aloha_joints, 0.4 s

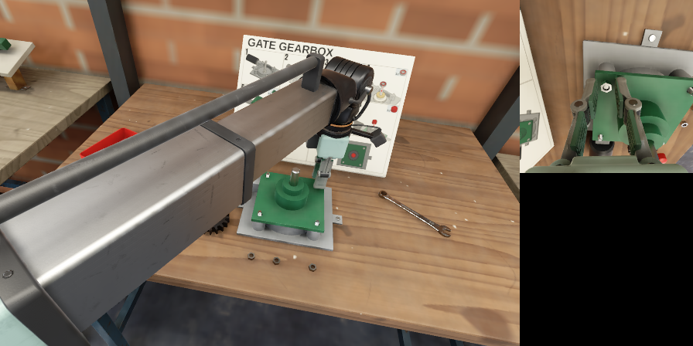R joints -1 89 172 172 0 -89 52, 854 11 67, 0 0 -100, -78 -63 0, 21. Torso joints 682. Base. Camera 384 -172 512, 59 44 -68, 64 -76 6
[-0.014, 1.549, 0.172, 0.172, 0.000, -1.548, 0.908, 0.22, 0.682, 0.000, 0.000, 0.000]

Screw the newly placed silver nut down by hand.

[-0.014, 1.549, 0.172, 0.172, 0.002, -1.549, -0.218, 0.22, 0.682, 0.000, 0.000, 0.000]
